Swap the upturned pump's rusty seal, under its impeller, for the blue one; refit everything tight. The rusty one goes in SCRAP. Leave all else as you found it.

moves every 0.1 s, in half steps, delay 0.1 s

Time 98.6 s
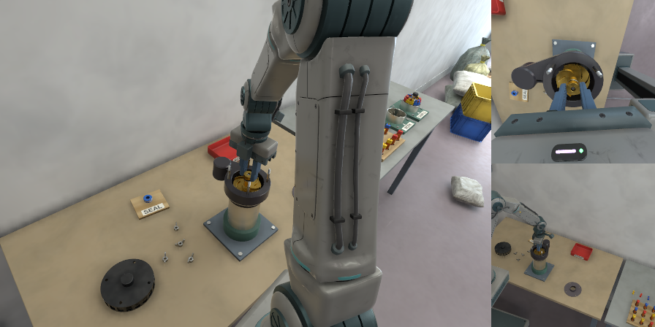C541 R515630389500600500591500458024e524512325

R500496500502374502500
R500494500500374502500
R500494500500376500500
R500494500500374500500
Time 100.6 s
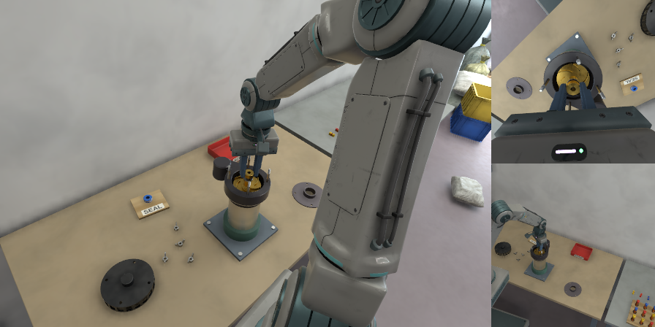C541 R515628389500600500402500478024e543513328

R500500498
hold
R500494500
R500482500
R506464501500518500500
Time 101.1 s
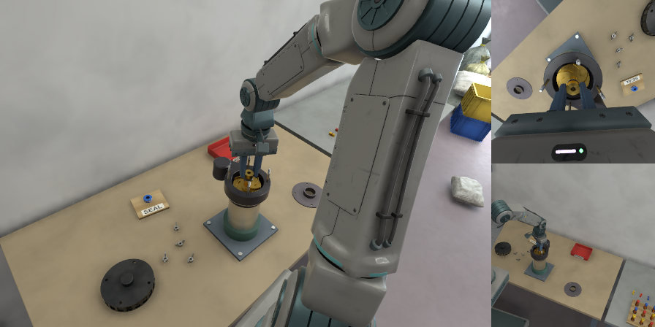C541 R515628389500600500402500479024e543512327

R520440504500564500500
R543430511500606500500
R576450519500624500500
R603482525500628500500
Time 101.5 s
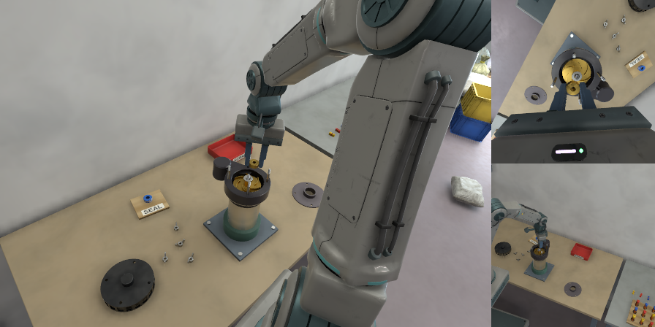C541 R523616391500600501408500538024e541509319

R614510529498628500500
R611530526498628500500
R597556524500626500500e530520545
R584578521500622498500
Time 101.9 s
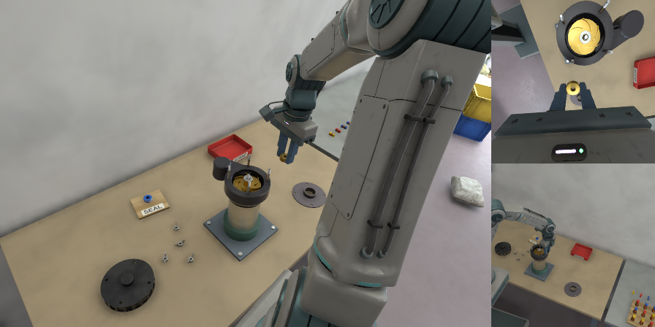C541 R543619396499600500462500593024e545511324

R566596515500608498500
R551606512500582498500
R539612510500544500500
R529614508500514500500
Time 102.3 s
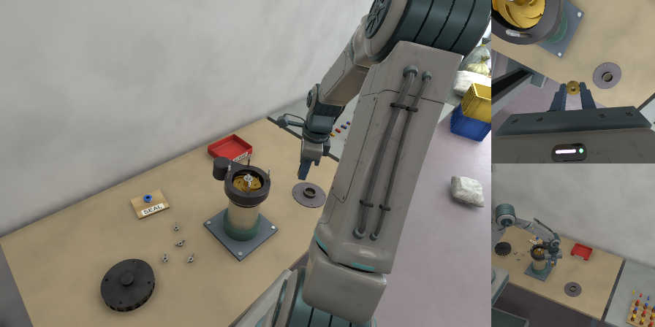C541 R556639399500600500528500596024e550520339

R523616507
R516618503
R512618502
R508614502
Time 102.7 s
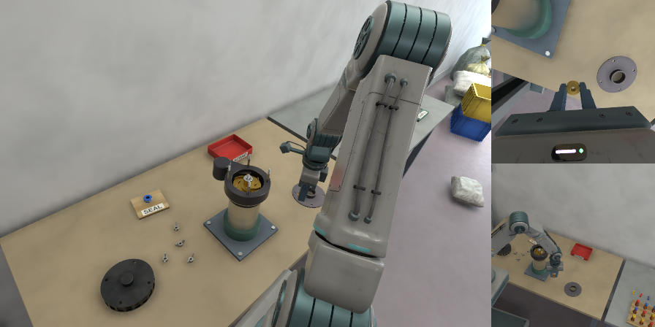C541 R560663400500600500530500595024e555533354

R504606501
R500590500
R500562500
R500534500
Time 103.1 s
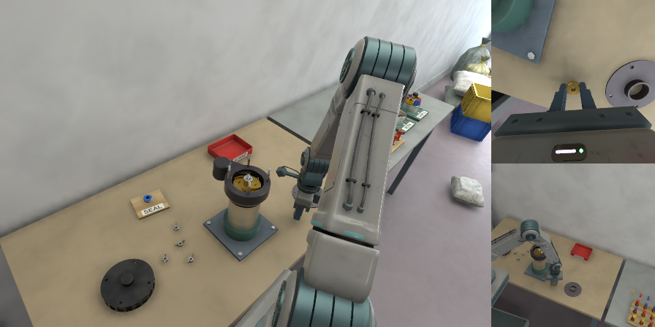C541 R561684400500600500530500595024e557546364

hold
hold
R500504500500500500514
hold
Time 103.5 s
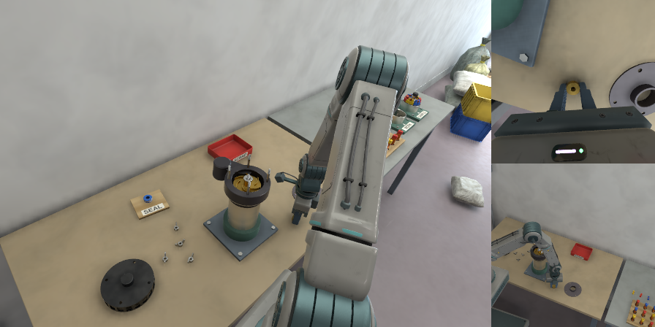C541 R561686400500600500530500595026e557547365

R500500500
R500484500
R500464500
R498436498500506500500
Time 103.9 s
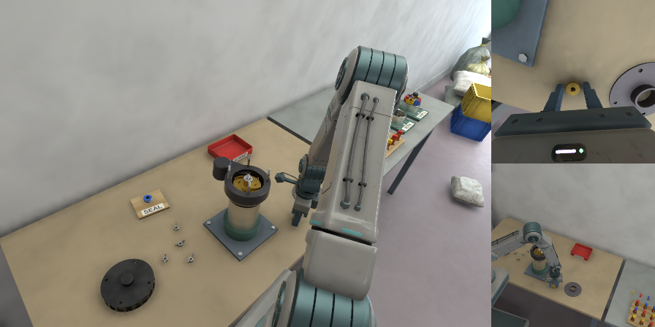C541 R561683400500600500530500595038e557545363

R498414498500512500500
R496396499500516500500
R494386499500516500500
R490382498500516500500
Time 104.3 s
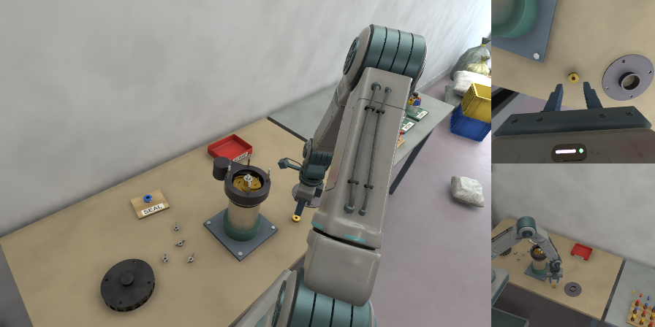C541 R561667400500600500538500593038e554531352

R488382498500514500500
R483384494498514502500
R479384494498516500500
R469386494500516500500
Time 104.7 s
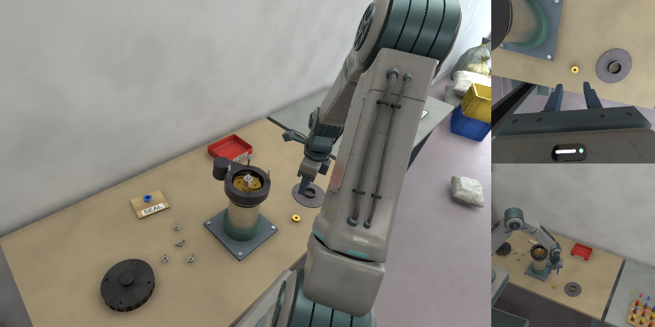C541 R558643399500600500547500588038e548518337

R457390491500516500500
R440404486500516502500
R422420480498516500500
R405450477498516500500
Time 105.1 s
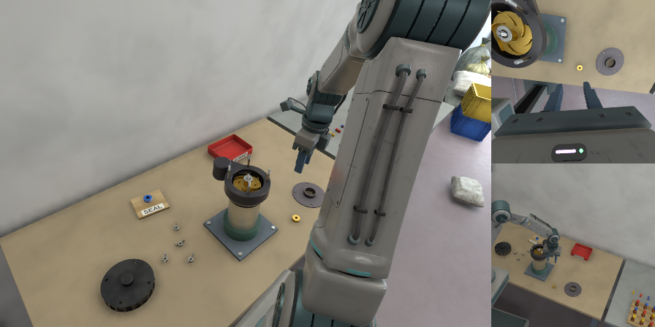C541 R548621397500600501557500582038e540511324

R393476474498516500500
R387498473500514500500
R387508473500514500500
R409532478500516502500
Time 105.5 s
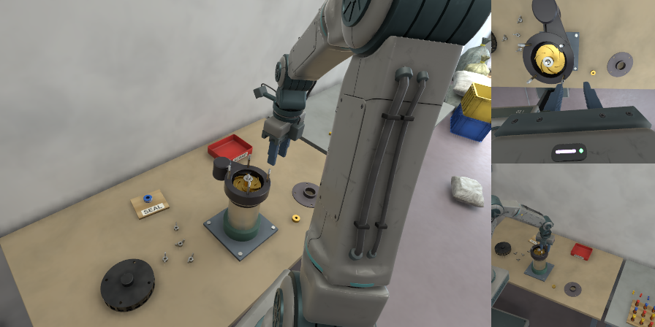C541 R526617392501600501566499575038e533509319

R438558485500516502500
R471566494500512502500
R488556498500504500500
R498540500
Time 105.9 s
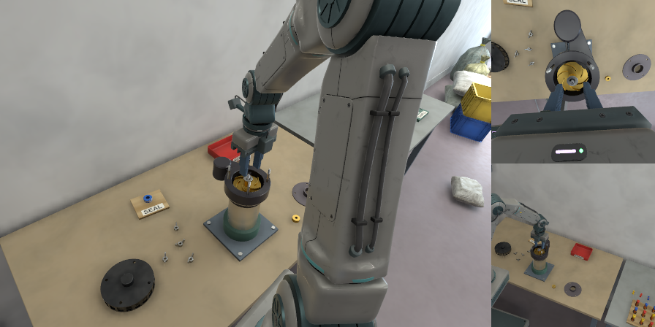C541 R515627389500600500573500569038e530511325

R502528498
R502516500
hold
hold
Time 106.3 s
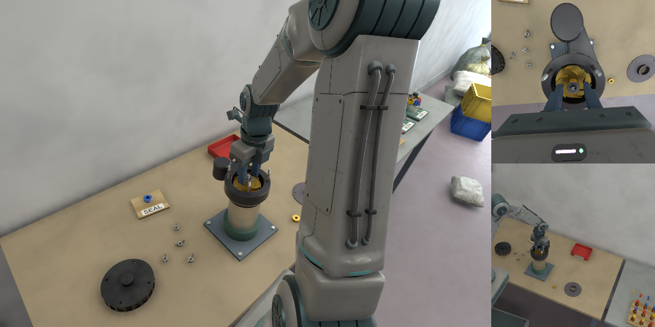C541 R515633389500600500572500569038e530512328

hold
R500498500500500500462
hold
R500500500
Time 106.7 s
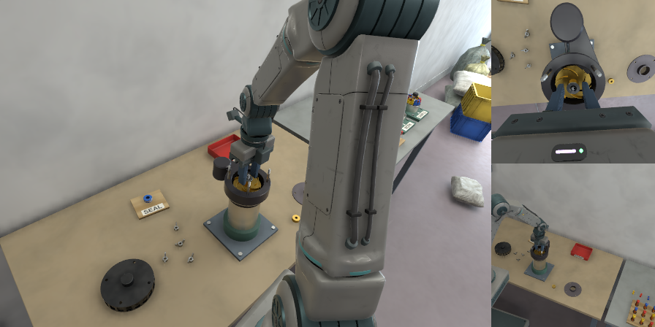C541 R515632389500600500572500569024e530512328

hold
R500498500
R500488500
R500476500
R500464500
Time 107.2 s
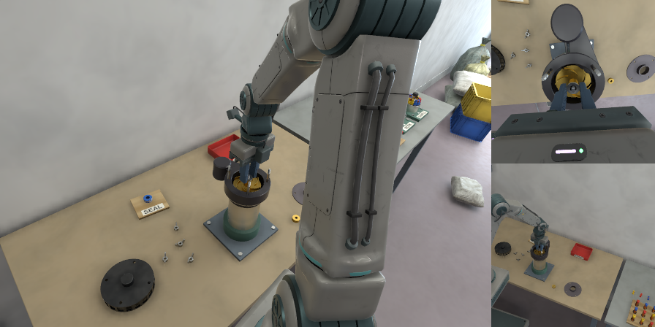C541 R515630389500600500572500569024e530512326

R505452503
R518434510
R538430522
R567452542
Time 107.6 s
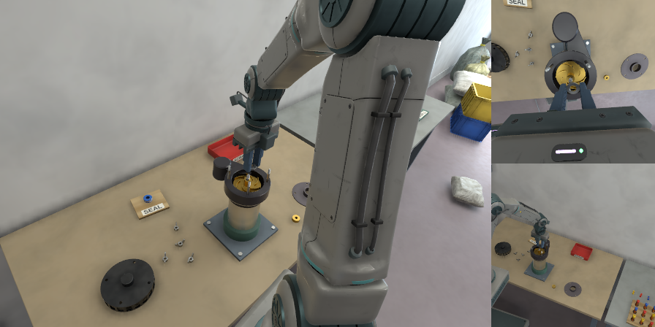C541 R519618391500600501572500569024e532509320

R591484557
R601510563
R598530559
R587554552e538534565
